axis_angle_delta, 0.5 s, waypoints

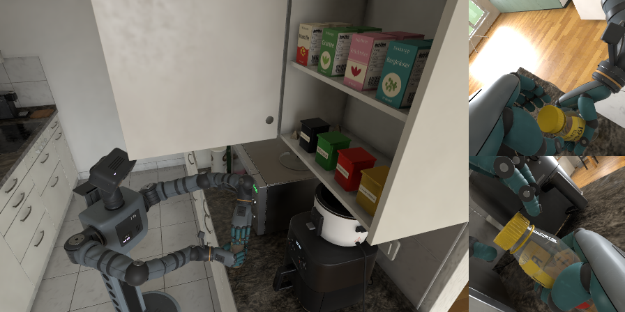R 551 217 83, 34 93 -14, 94 -35 -1, 11, tips 15 28 122, 21 59 123, 4 49 123, -12 54 119, -27 70 109. L 538 185 173, 0 0 -100, -30 95 0, 54, tips 15 -12 124, 21 -81 126, 4 -82 125, -12 -82 122, -27 -84 110. Camera 929 -512 1025, -43 74 -51, 87 50 -1

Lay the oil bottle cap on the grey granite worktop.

right position: -0.1 0.0 -0.1; rotation: -0.84 -0.54 -0.08 0.6; gripper: 0.0; thumb: 0.2 3.6 -1.4; index: -0.1 -1.6 -0.6; middle: 0.0 -0.2 -0.1; ring: 0.0 -0.3 -0.1; little: 0.0 -0.3 0.0
left position: -0.1 0.0 0.0; rotation: 0.79 0.28 0.54 0.2; gripper: 4.5; thumb: 0.0 -0.5 0.0; index: 0.0 0.5 0.0; middle: 0.0 0.5 0.0; ring: 0.0 0.5 0.0; little: 0.0 0.3 0.0
